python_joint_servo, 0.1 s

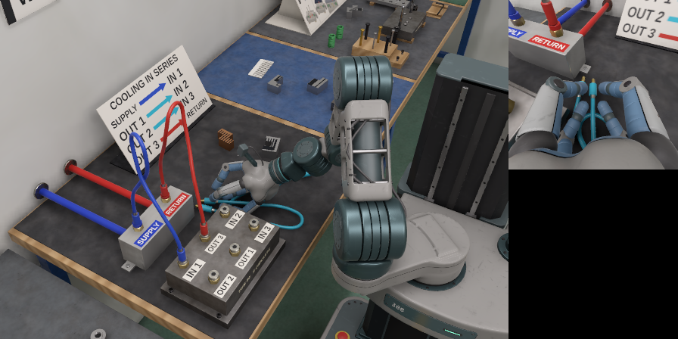R joints 40 108 38 133 -54 -2 58, 81 -495 881, 32 -75 -58, -81 10 -58, 32, tips 0 -26 157, 26 0 157, 0 25 157, -26 0 157. Torso joints 583. Base. Camera 836 32 1833, -63 -36 -69, -50 87 0
arm.servo_j([0.692, 1.877, 0.661, 2.319, -0.935, -0.040, 1.013])
arm.gripper.move(0.032)
arm.move_thumb(0.000, -0.026, 0.157)
arm.move_index(0.026, 0.000, 0.157)
arm.move_middle(0.000, 0.025, 0.157)
arm.move_ring(-0.026, 0.000, 0.157)
torso.move(0.583)
base.move(0.000, 0.000, 0.000)

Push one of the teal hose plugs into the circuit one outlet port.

arm.servo_j([0.692, 1.876, 0.692, 2.310, -0.944, -0.051, 0.996])
arm.gripper.move(0.014)
arm.move_thumb(0.000, -0.018, 0.157)
arm.move_index(0.018, 0.000, 0.157)
arm.move_middle(0.000, 0.018, 0.157)
arm.move_ring(-0.018, 0.000, 0.157)
